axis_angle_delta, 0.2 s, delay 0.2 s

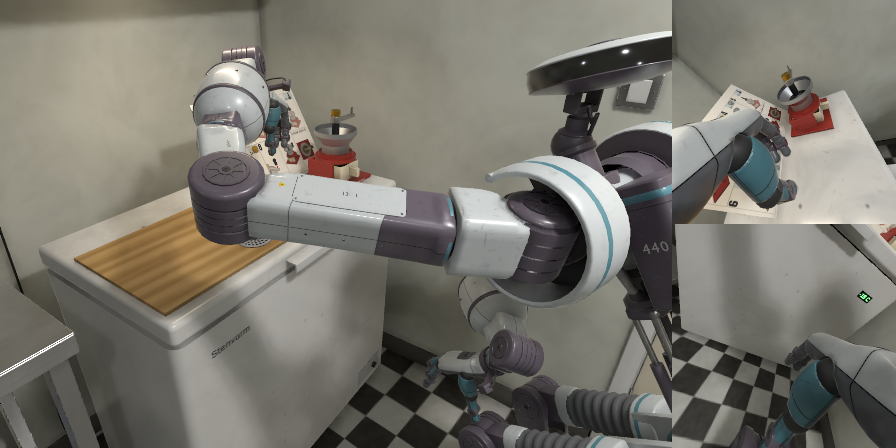R 250 131 521, 0 0 -100, 100 8 0, 119, tips 21 -14 152, 30 130 154, 6 130 155. L 828 276 1039, 1 0 -100, -67 74 -1, 40, tips 22 -27 153, 34 -88 155, 9 -88 154. Base. Camera -237 824 1428, 72 -51 -47, -57 -82 1

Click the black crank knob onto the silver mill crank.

right position: 0.0 0.0 -0.1; thumb: 0.0 0.0 0.0; index: 0.0 0.0 0.0; middle: 0.0 0.0 0.0
left position: -2.7 8.0 -5.8; rotation: 0.02 0.03 1.00 2.0; gripper: 4.0; thumb: 0.0 0.0 0.0; index: 0.0 0.0 -0.1
base: 0.0 0.0 0.0
